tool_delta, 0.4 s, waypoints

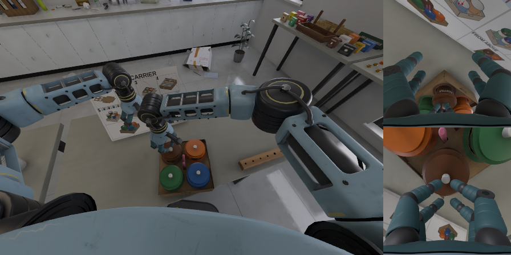R -107 497 244, 1 100 0, -54 0 -84, 11, tips 19 -15 131, 19 13 131, -19 13 131, -19 -13 131. L -235 478 364, 0 100 0, 63 0 77, 79, tips 19 48 131, 19 -47 131, -19 -48 131, -19 48 131. Base. Head 6 56. Camera 629, 0 83 55, 100 0 0

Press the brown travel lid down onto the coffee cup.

R501500446500499500516t500493500i500509500m500509500r500492500 L499499499500500500499t500500500i500499500m500499500r500500500 B500500500
